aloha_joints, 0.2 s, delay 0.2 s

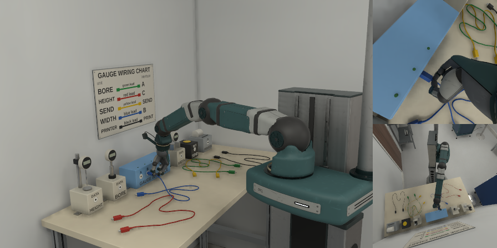R joints 95 79 36 56 76, 33 -719 41, 58 -3 -81, -80 -21 -57, 0, tips 16 39 107, 19 52 108, 7 46 62. Torso joints 699. Base. Camera 931 568 626, -63 -74 -22, -75 66 -3
[1.660, 1.382, 0.628, 0.983, 1.326, 0.00, 0.016, 0.039, 0.107, 0.019, 0.052, 0.108, 0.007, 0.046, 0.062, 0.699, 0.000, 0.000, 0.000]

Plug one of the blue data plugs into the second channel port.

[1.658, 1.392, 0.607, 0.991, 1.328, 0.00, 0.018, 0.033, 0.107, 0.018, 0.061, 0.107, 0.007, 0.044, 0.073, 0.699, 0.000, 0.000, 0.000]
